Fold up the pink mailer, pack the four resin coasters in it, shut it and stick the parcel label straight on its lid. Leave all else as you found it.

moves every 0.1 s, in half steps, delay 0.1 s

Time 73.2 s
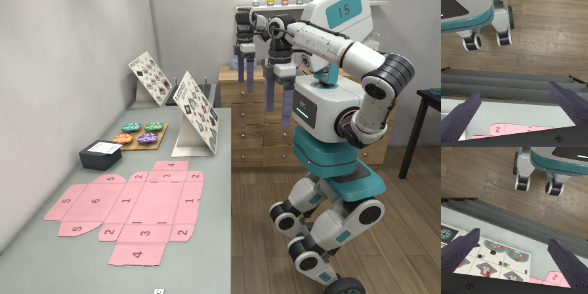C529 R521591549500600500519500402128e552544614 L540591464500600500519500402128e592547415

hold
R500496500 L500494500
R500482500e500482500 L500482500e500482500
R500466500e500464500 L500466500e500464500
R500454500e500456500 L500454500e500456500
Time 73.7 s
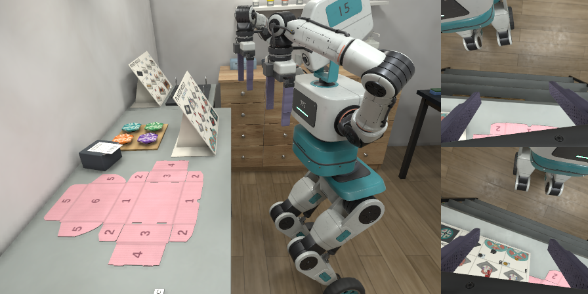C529 R521588549500600500519500402128e552543614 L540588464500600500519500402128e592546415

R500450500e501456497 L500450500e499456503
R500452500e501458497 L500454500e499458503
R500458500e500460500 L500458500e500460500
R500460500e500460500 L500460500e500460500
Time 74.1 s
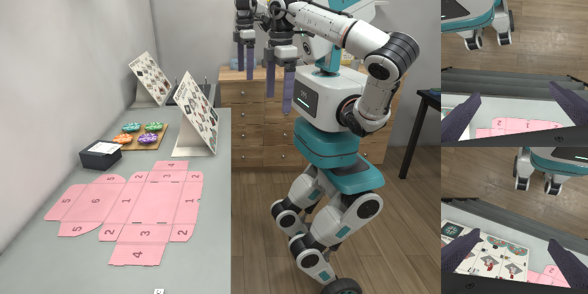C529 R521577549500600500519500402128e552533614 L540578464500600500519500402128e592536415

R500462500e500460500 L500462500e500460500
R500468500e499462503 L500468500e501462497
R500480500e498470505 L500480500e500470496
hold
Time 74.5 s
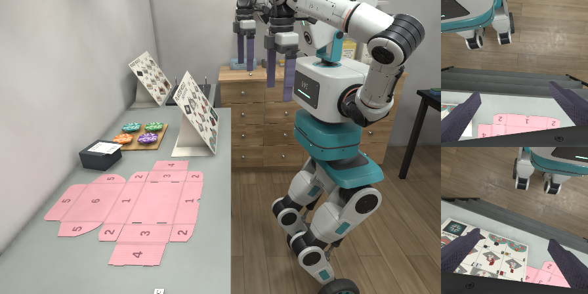C529 R521569549500600500519500402128e552525614 L540570464500600500519500402128e592528415

hold
hold
hold
hold
B500500502
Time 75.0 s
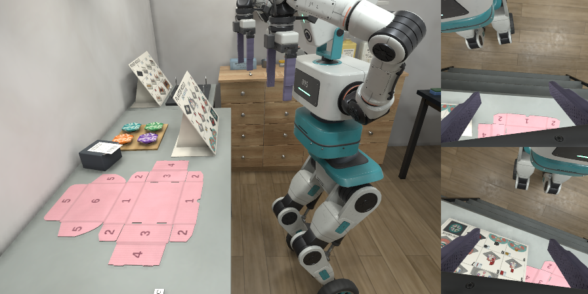C529 R521569549500600500519500402128e552523614 L540570464500600500519500402128e592526415

B500500508
B500500517
B500500526
B500500534
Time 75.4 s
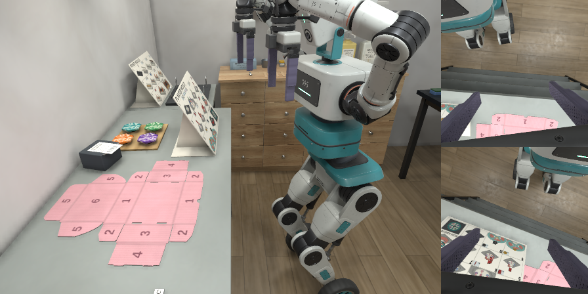C529 R521569547500600500522500402128e549523613 L542570463500600500522500402128e595526414

R499500498 B500500542
L502500499 B500500549
B500500556
B500500563
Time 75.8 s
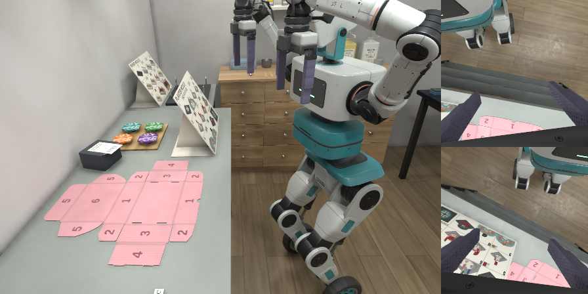C529 R518569535500600500533500406128e539523604 L550570454500600500534500406128e609526413

B500500568
B500500573
R502500499 B500500576
L502500499 B500500579
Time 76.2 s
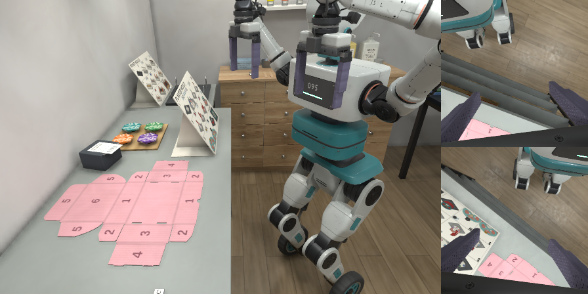C529 R518569516500600500552500415128e524523588 L566570443500600500552500415128e632526415

B500500581
B500500582
B500500581
B500500580
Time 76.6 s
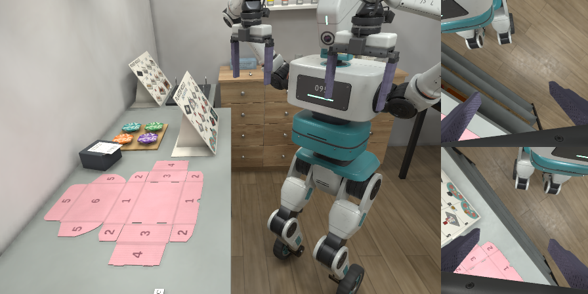C529 R524569494500600500571500430128e512523565 L588570435500600500571500430128e658526423

B500500578
B500500575
B500500571
B500500566
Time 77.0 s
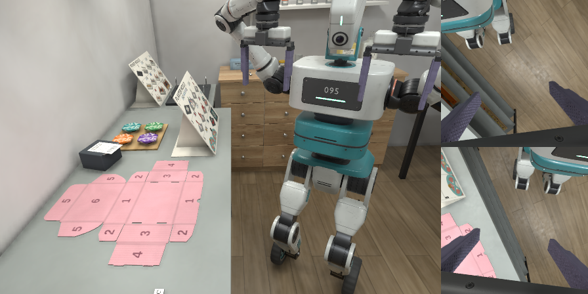C529 R533569474500600500586500449128e505523540 L610570432500600500586500449128e681526437

B500500561
B500500554
B500500547
L497500499 B500500539
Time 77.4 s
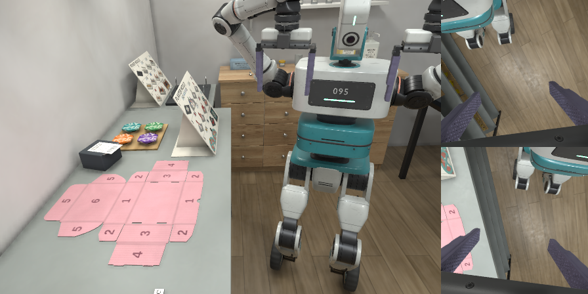C529 R545569460500600500594500466128e504523520 L627570433500600500594500466128e696526452

R498500501 B500500532
B500500523
B500500514
R498500501
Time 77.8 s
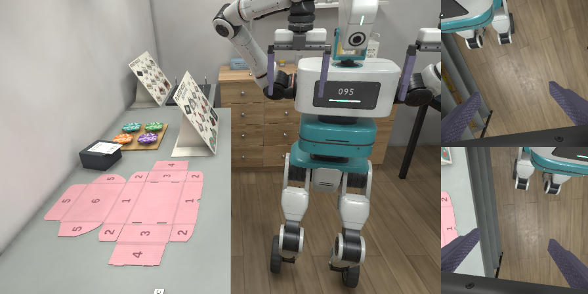C529 R551569454500600500597500475128e505523509 L636570435500600500597500476128e703526461

B504500501
B510500500
B517500500
L498500496 B524500500
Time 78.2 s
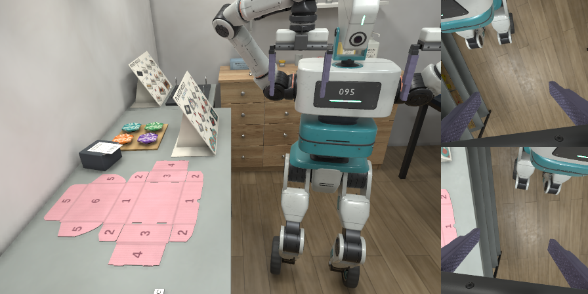C529 R551569452500600500597500476128e505523506 L637570434500600500597500477128e703526460

B531500500
B537500500
B543500500
B548500500
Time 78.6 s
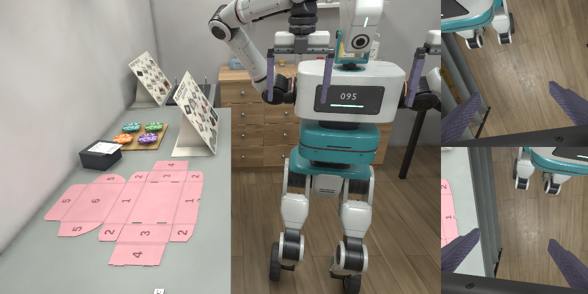C529 R548569439500600500597500476128e502523494 L633570421500600500597500477128e700526447

B553500500
B558500499
B562500499
B565500500
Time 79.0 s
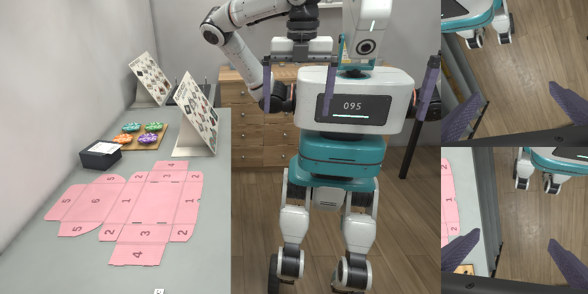C529 R543569417500600500597500476128e496523472 L628570399500600500597500476128e694526425

B568500500
B570500500
B571500500
B572500500
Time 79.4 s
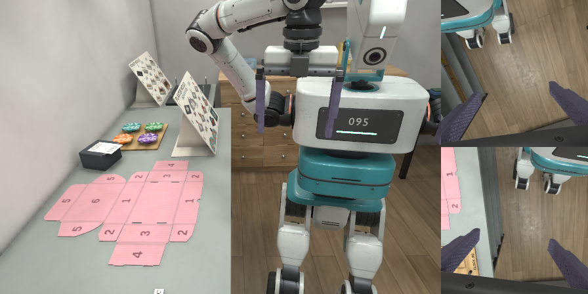C529 R536569388500600500597500476128e489523443 L621570370500600500597500476128e687526396

B572500499
B571500499
B569500500
B567500500
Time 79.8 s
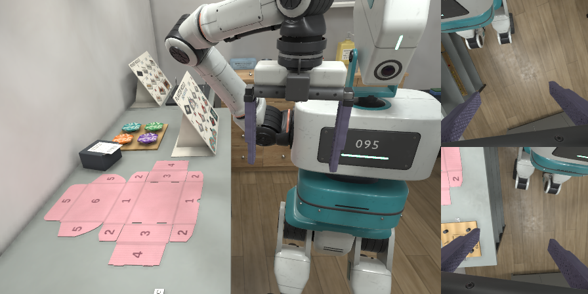C529 R528569357500600500597500476128e482523413 L613570339500600500597500476128e680526365

B564500500
B561500500
B557500500
B552500499
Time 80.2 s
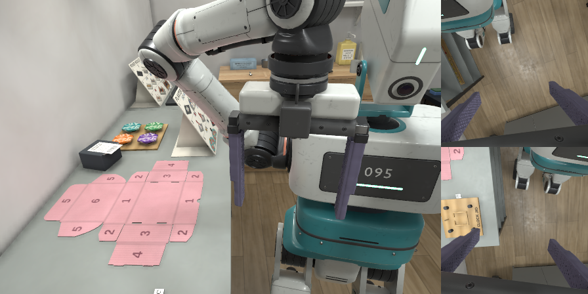C529 R521569330500600500597500476128e475523385 L606570312500600500597500476128e673526338

L501500502 B547500499
B541500500
B535500500
B529500500
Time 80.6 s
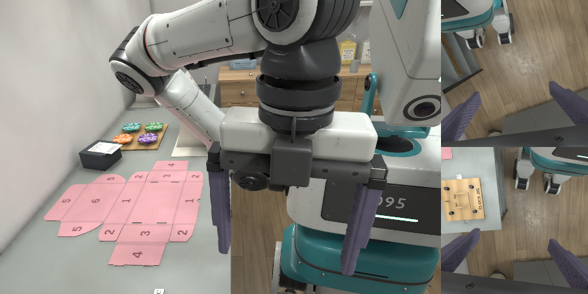C529 R516569309500600500597500476128e470523365 L601570291500600500597500476128e668526317

B523500500
B516500500
B508500500
B502500499
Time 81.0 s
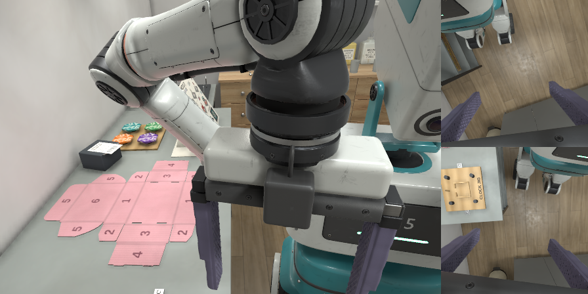C529 R513569299500600500597500476128e467523355 L598570281500600500597500476128e665526307

B500500495
B500500490
B500500484
B500500478
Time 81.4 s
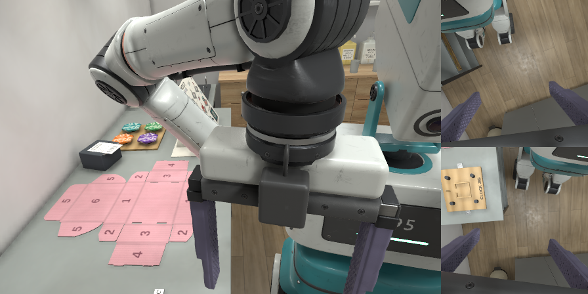C529 R512569300500600500597500474128e467523356 L597570280500600500597500475128e664526305

B500500472
B500500467
R498500501 L497500499 B500500462
B500500457
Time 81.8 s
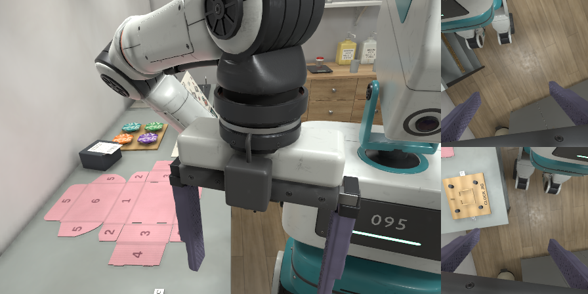C529 R507569305500600500594500467128e466523365 L590570279500600500594500467128e658526298

B500500451
B501500447
B501500443
B500500438
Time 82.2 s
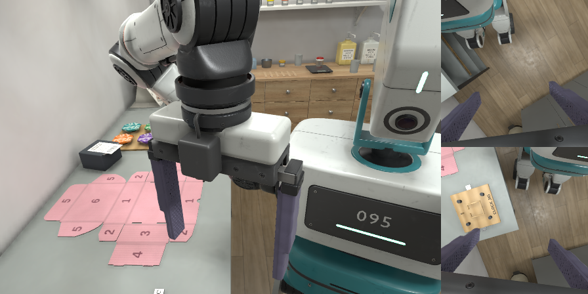C529 R498569316500600500588500453128e466523380 L576570277500600500589500454128e647526286

B499500434
B500500431
B500500428
B500500425
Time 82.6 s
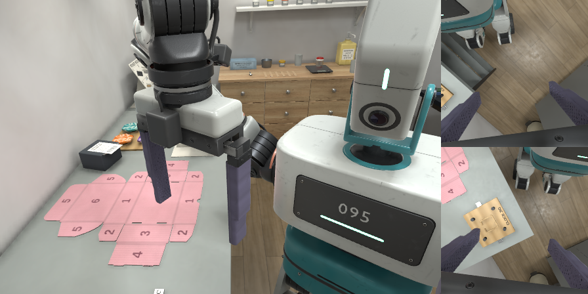C529 R489569332500600500577500437128e470523401 L557570279500600500578500437128e629526273

B500500422
B500500420
B500500418
B500500417
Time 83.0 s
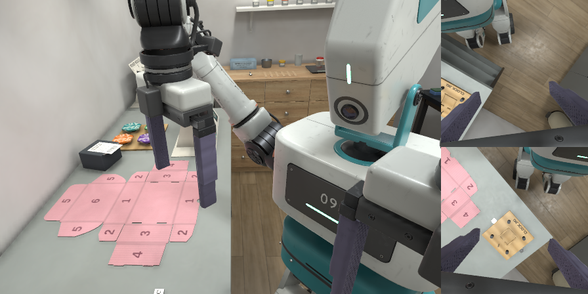C529 R482569352500600500560500420128e480523424 L536570285500600500561500421128e604526263

B500500416
R501500502 B500500415
B500500415
B500500415
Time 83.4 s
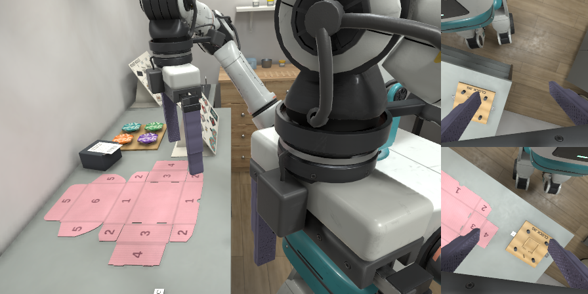C529 R480569376500600500538500408128e497523446 L516570297500600500538500408128e576526259

B500500415
B500500416
B500500418
B500500420
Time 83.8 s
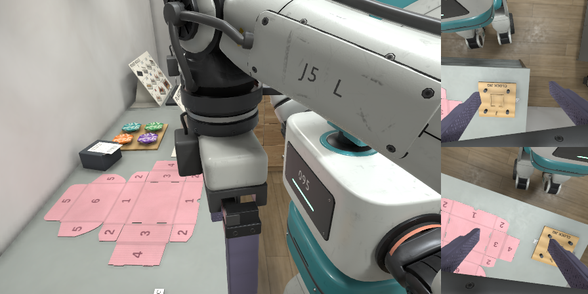C529 R485569400500600500513500401128e519523464 L499570314500600500513500401128e547526262

L500500500 B500500422
B500500424
B500500427
B500500430
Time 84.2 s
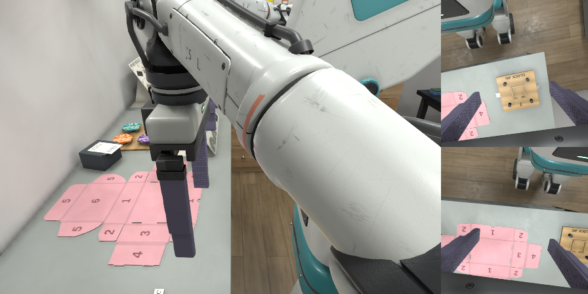C529 R495569420500600500489500401128e543523474 L487570334500600500489500401128e522526271

B500500433
B500500437
B500500441
B500500446
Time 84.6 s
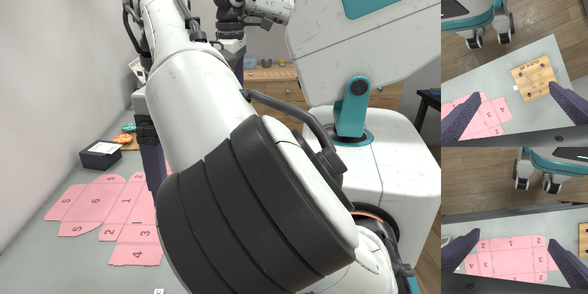C529 R507569435500600500469500405128e565523478 L482570352500600500469500405128e503526284

B500500451
R497500499 B500500455
B500500460
B500500466
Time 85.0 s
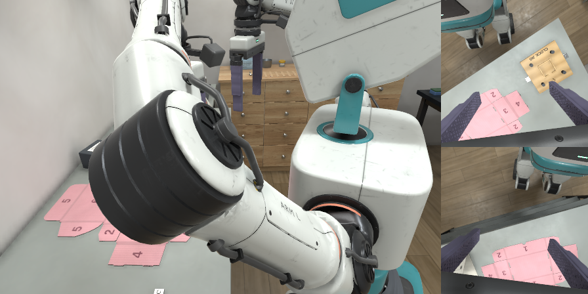C529 R517569445500600500455500411128e581523478 L480570366500600500455500411128e490526296

B500500471
L499500498 B500500476
B500500482
R499500498 L501500497 B500500488
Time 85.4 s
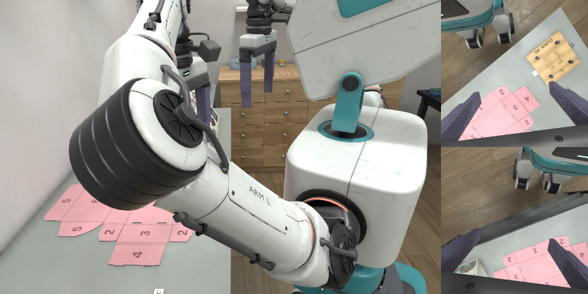C529 R524569450500600500447500415128e591523476 L480570375500600500447500415128e484526303

B500500494
hold
hold
hold
L498502501
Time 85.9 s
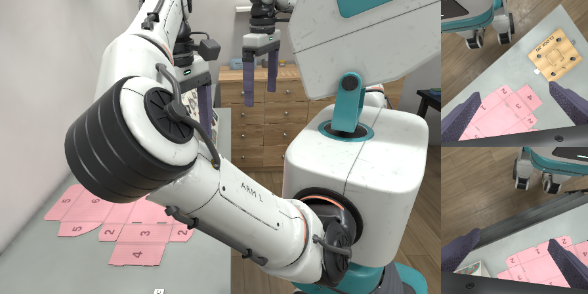C529 R526569451500600500445500417128e593523476 L480570377500600500445500416128e482526305

L492504506501500502500
L483506511503500505500
L475510517502502508500
L466514521503502510500
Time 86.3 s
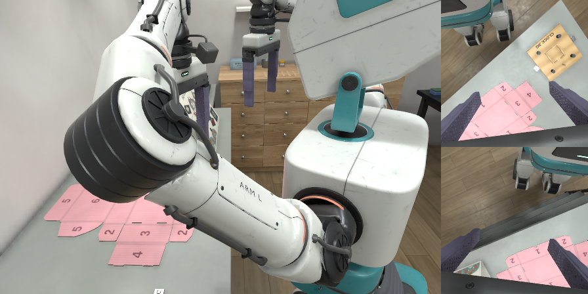C529 R526569451500600500445500417128e593523476 L478571378497600501445500417128e482526306

L458518528504502512500
L451520531505502515500
L443522538507504519500e479512517
L436522543506506521500e477516521
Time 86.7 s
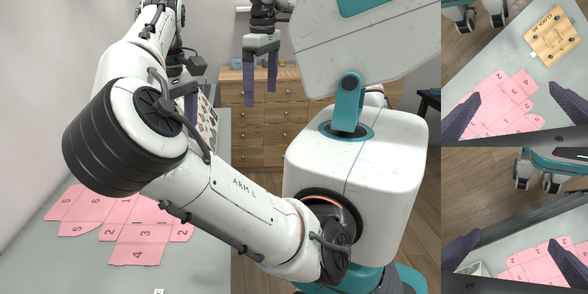C529 R526569451500600500445500417128e593523476 L468575385488599504444496417128e480527309

L429524546507508523500e478516522
L423526552508510525500e476518523
L420526555507512528500e475520526
L416524560509514531500e473522527
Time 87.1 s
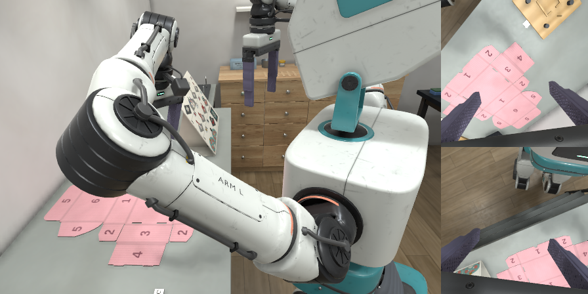C529 R526569451500600500445500417128e593523476 L452580395471595510439490421128e474531314

L415524567508516534500e473526527
L417522571509520536500e472530529
L419520576507524537500e472534529
L424518580506526539500e470538530
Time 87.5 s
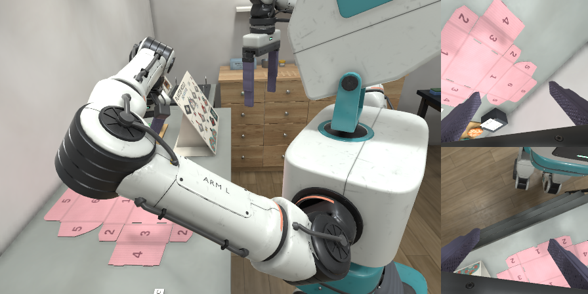C529 R526569451500600500445500417128e593523476 L434585410451585520433478429128e468536321

L431516586506530539500e470542530
L440514590507534541500e472544529
L451514594505536542500e472550529
L466514597504538543500e475552530
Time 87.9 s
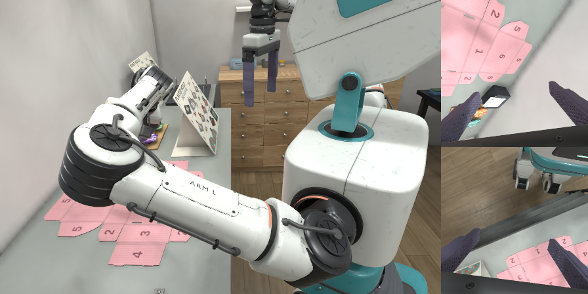C529 R526569451500600500445500417128e593523476 L420589429435567537427460444128e462545328

L480512599506540544500e477556529
L491502603509542545500e479558524
L491478603517542543500e482554522
L487448600525540541500e485550514
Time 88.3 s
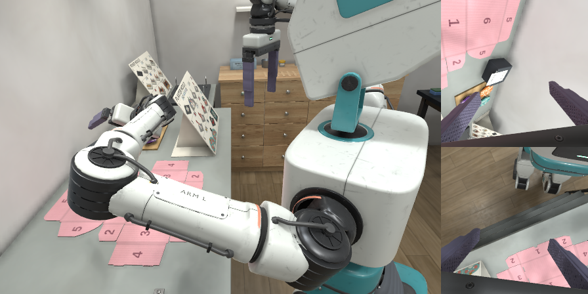C529 R526569451500600500445500417128e593523476 L415590450432543559430439463128e457557335

L491436589528540542500
L500444576521542543500
L512460564514542542500
L522480554507542541500e493544504
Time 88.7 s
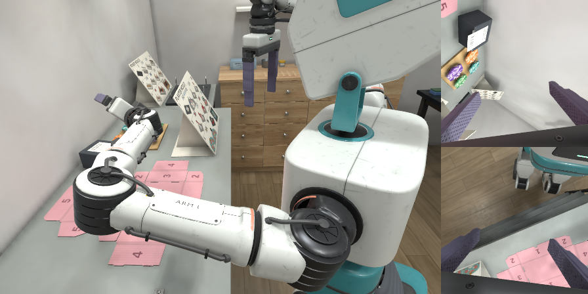C529 R526569451500600500445500417128e593523476 L414579469445512583442424472128e454567338

L529504544501542542500e495540503
L529518532494540541500
L525520519487538538500
L518516504485536532500
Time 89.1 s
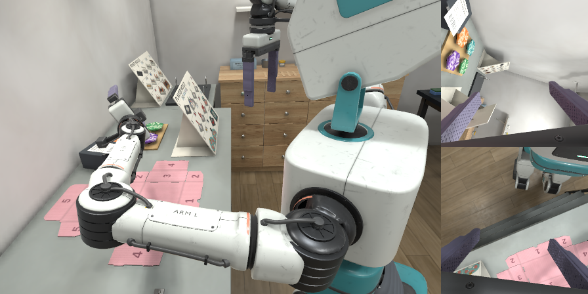C529 R526569451500600500445500417128e593523476 L420580478471501596461408489128e453575339

L510520493481532529500
L503532483477528525500e498506496
L496544478473524522500e500508496
L487558469470520520500e499506498
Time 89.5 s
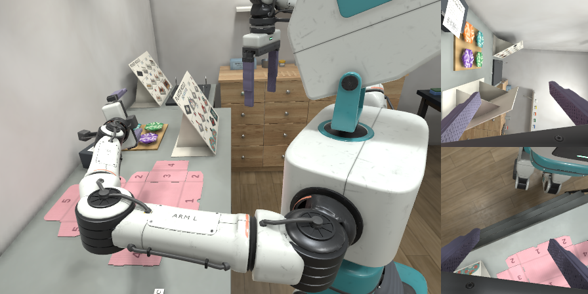C529 R526569451500600500445500417128e593523476 L422586476492513599481402511128e453577338

L484560463468518516500e501504497
L479564454467514514500e499500498
L477566449468510512500e498500496
L473562446469508509500e497504499
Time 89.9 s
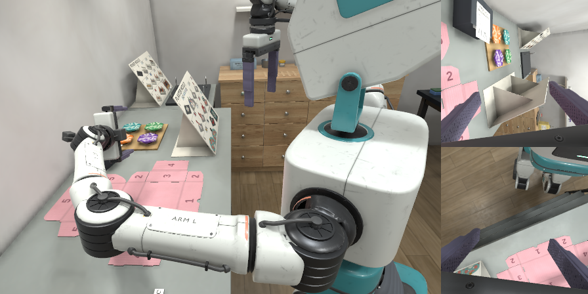C529 R526569451500600500445500417128e593523476 L418600467501536593496407536128e453578338

L472558445470506506500e499500498
L474556444469504504500e500498500
L476550447472504503500e501502502
L478542451476502501500e502502499
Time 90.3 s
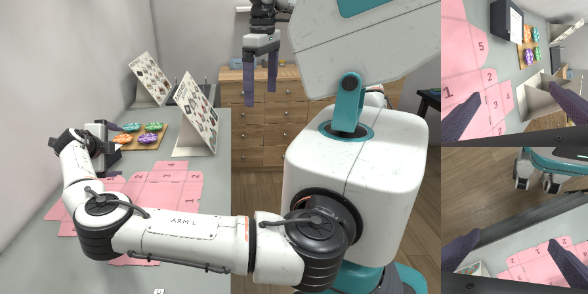C529 R526569451500600500445500417128e593523476 L412612454503556583502417556128e453579337

L482536455479500502500
L485528461481500503500
L487522469485500501500e501500502
L490516476491500500500e498504501
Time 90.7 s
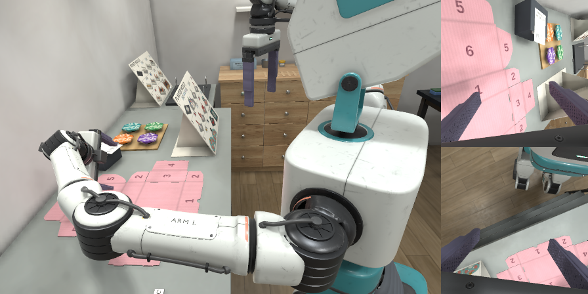C529 R526569451500600500445500417128e593523476 L408619445503568573503427568128e453578337

L496510487495500498500e499504503
L499504494497500499500
hold
hold
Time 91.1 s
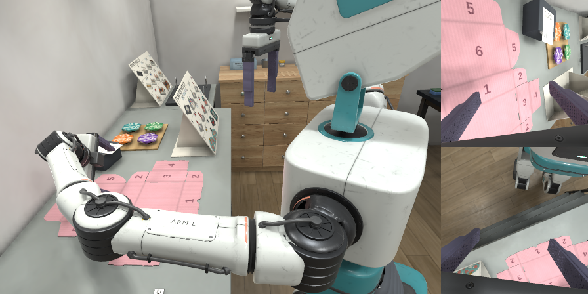C529 R526569451500600500445500417128e593523476 L407621442503571571503429570128e453579337

hold
R472536494500514500474 L498542501498500501460
R443572488499528503500 L498586501498500501460
R428588487498534501500e452500493 L498608501500500500460
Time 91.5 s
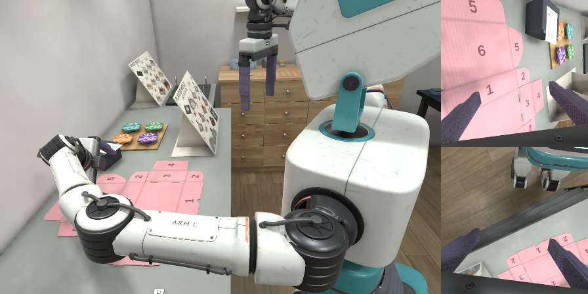C529 R522574450500600500439500421128e592523476 L407627442503571570503430571128e453580337

R430586486499534503500e449498487 L500596500
R434584484499534503500e445502487 L500558500500500500460
R433584487499534503500e439506486 L500520500500500500460
R431586487500534504500e437510485 L500500500500500500460
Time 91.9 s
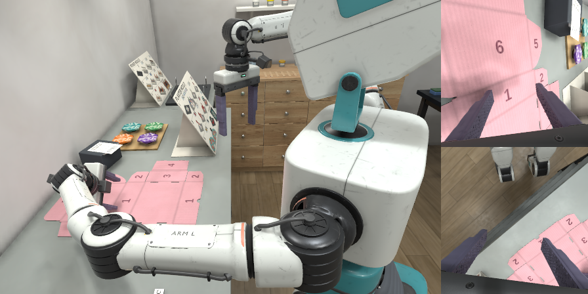C529 R507593447499600499421499439102e580523474 L407644443503571571503429571069e453590337

R432586485500534504500e435514481 L500500500500500500460
R432584485499534503500e431518478 L500498500498500501460
R431584487499534503500e428522478
R431584487500534504500 L500500500500500500500
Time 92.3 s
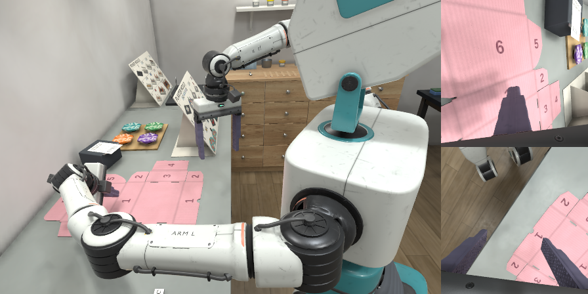C529 R492612443498600500408498461102e564527469 L407644443503571570503430571000e453590337

R432584485500534504500e429546488 L500502500
R432586485497534504500
R430586486497532504500e431560487
R431584487500532504500e432566485
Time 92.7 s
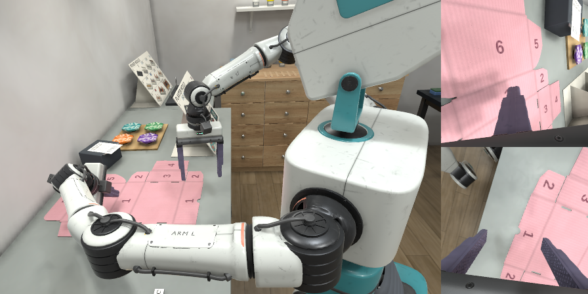C529 R478631441497600499401497486102e548536465 L407644443503571570503430571000e453590337

R435578486500532504500e440568483
R460548491499520503500e465544488
R486516498e490514498
Re501498502
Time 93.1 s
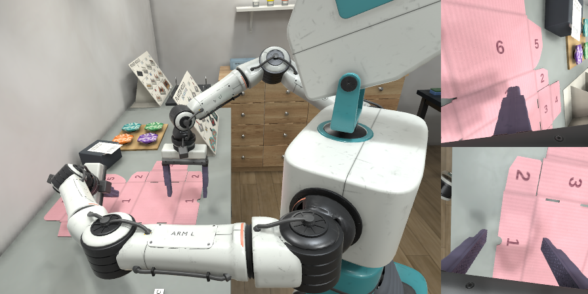C529 R467644438496600500400496504102e536549462 L407644443503571570503430571000e453590337

R500498500501500502500
hold
R500500500
R500506500 L500504500
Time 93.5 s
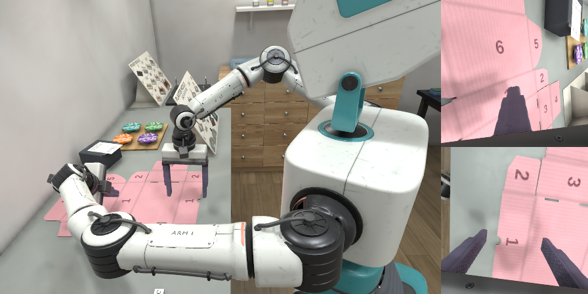C529 R467644438495600500400495504102e536549462 L407644443503571570503430571000e453590337

R492532502 L500532500
R485560501e477546503 L500560500
R487556500e481548507 L499558503
R491534500e490532507 L499538503
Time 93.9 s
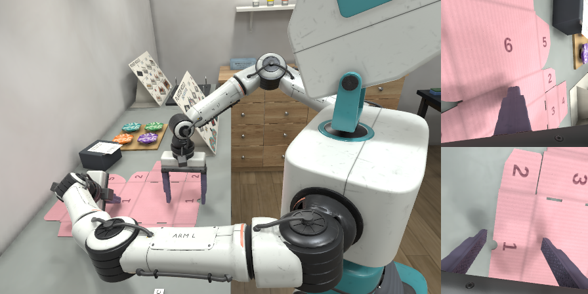C529 R465653438495600500400495504102e533554462 L407652443503571570503430571000e453593338

R489512501 L502520499
R483506502 L501520497
R479506502
R477504503
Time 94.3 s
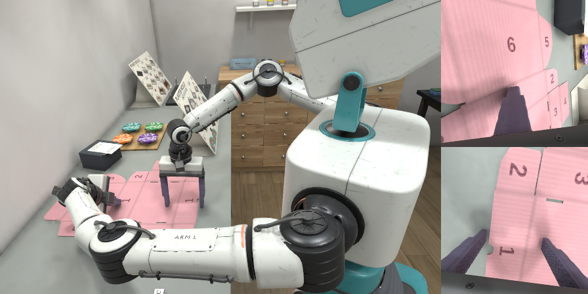C529 R463655438496600500400496504103e531559462 L407653443503570571503429570000e454595339

R483504502
hold
R487500502
R487494502 L504520498
R487474502
